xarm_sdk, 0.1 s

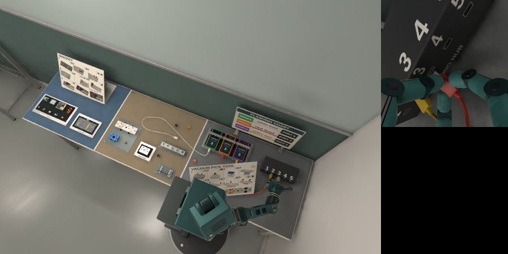R 387 442 41, 2 71 -71, -2 -71 -71, 12, tips 0 -10 149, 13 8 152, -14 8 152. Base. Camera 53 -122 1848, -18 36 -91, 92 38 -3
arm.set_servo_cartesian([387.1, 442.0, 41.1, -134.9, -0.2, -1.7])
arm.set_gripper_position(66)
arm.move_thumb(0.0, -10.3, 149.4)
arm.move_index(13.1, 7.6, 151.8)
arm.move_middle(-14.5, 8.3, 151.6)
base.move(0.0, 0.0, 0.0)

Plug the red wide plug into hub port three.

arm.set_servo_cartesian([388.0, 445.7, 42.1, -134.9, -0.3, -1.6])
arm.set_gripper_position(0)
arm.move_thumb(0.0, 1.2, 142.6)
arm.move_index(-8.9, -3.4, 137.9)
arm.move_middle(7.1, -3.2, 138.6)
